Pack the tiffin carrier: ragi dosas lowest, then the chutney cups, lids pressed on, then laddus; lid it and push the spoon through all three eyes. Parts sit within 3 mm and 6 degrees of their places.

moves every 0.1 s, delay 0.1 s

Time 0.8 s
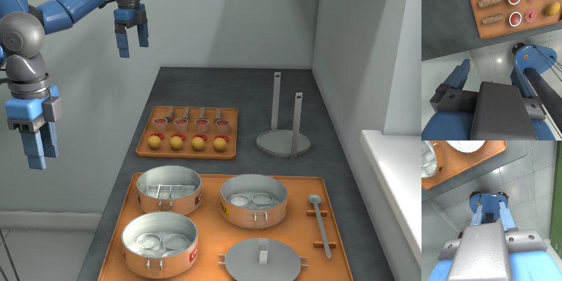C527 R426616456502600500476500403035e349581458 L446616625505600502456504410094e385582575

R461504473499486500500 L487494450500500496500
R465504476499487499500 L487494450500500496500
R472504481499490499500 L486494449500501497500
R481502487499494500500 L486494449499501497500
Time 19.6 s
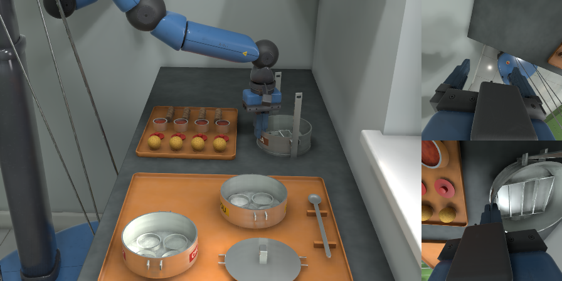C527 R537660572500600500598500522004e463571563 L449608706513598511514509401094e387586653

hold
hold
hold
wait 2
R500490500
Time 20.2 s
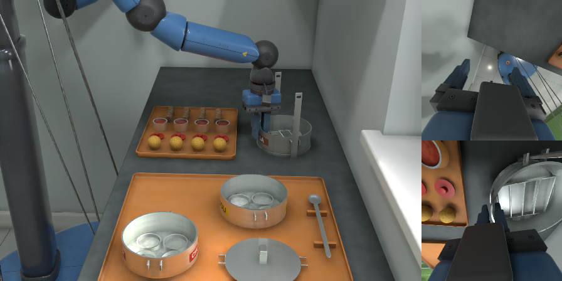C527 R537660572500600499598500522016e463571563 L449608706513599511514509401094e387586653

R500480500500502500500
R500471500500507500500
R499466500499512500500
R499470502499516500500
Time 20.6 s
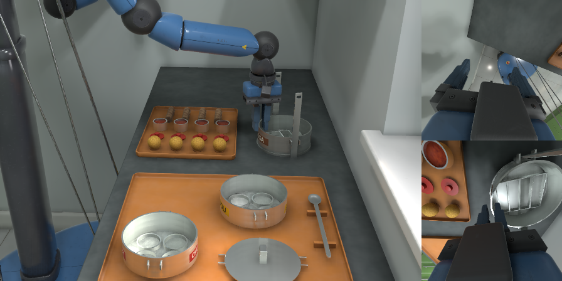C527 R537653572500600499599500517016e460574562 L450608706513599511514509401094e387586653

R497478505500518500540
R493486510500519501540
R490491516499519501540
R489493518499519500540
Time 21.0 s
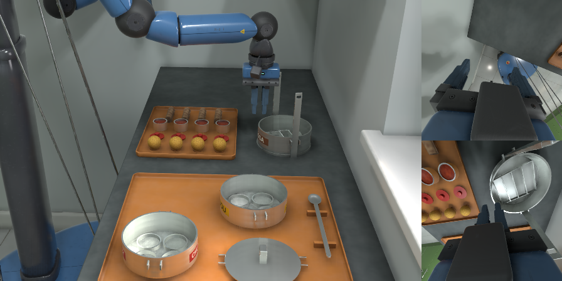C527 R535642574500600499600500491019e457576563 L449608706513599511514509401094e387586653

R488494519500518500540
R488494519500518500538
R488494519500519500500
R488494519500519501500
